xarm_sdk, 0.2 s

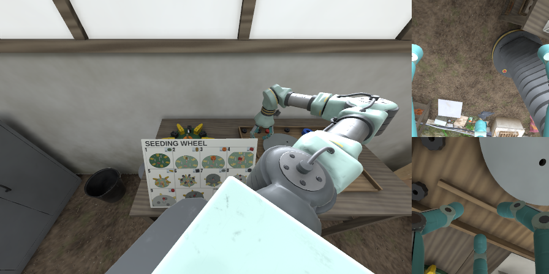R 196 -657 911, 0 -1 -100, -63 78 -1, 48, tips 0 -32 147, 28 16 147, -28 16 147. L 496 189 1209, 0 0 -100, 0 -100 0, 142, tips 0 82 147, 71 -41 147, -71 -41 147. Base. Head -50 46. Camera 76 -64 1447, 44 -53 -72, -77 -64 0
right.set_servo_cartesian([196.3, -657.1, 911.0, -179.5, -0.2, -141.3])
right.set_gripper_position(286)
right.move_thumb(0.0, -31.9, 146.6)
right.move_index(27.5, 16.0, 146.8)
right.move_middle(-27.7, 15.7, 146.5)
left.set_servo_cartesian([496.0, 189.1, 1209.0, -180.0, 0.1, 0.0])
left.set_gripper_position(850)
left.move_thumb(0.0, 82.0, 146.6)
left.move_index(71.1, -41.1, 146.5)
left.move_middle(-71.1, -41.0, 146.5)
base.move(0.0, 0.0, 0.0)
head.move(-50.0, 46.0)

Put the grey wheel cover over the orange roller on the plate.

right.set_servo_cartesian([117.3, -689.7, 912.4, -179.6, -0.2, -140.8])
right.set_gripper_position(287)
right.move_thumb(0.0, -32.0, 146.6)
right.move_index(27.6, 16.1, 146.7)
right.move_middle(-27.9, 15.7, 146.5)
left.set_servo_cartesian([496.1, 189.0, 1209.0, -180.0, 0.1, 0.0])
base.move(0.1, 0.0, 0.0)
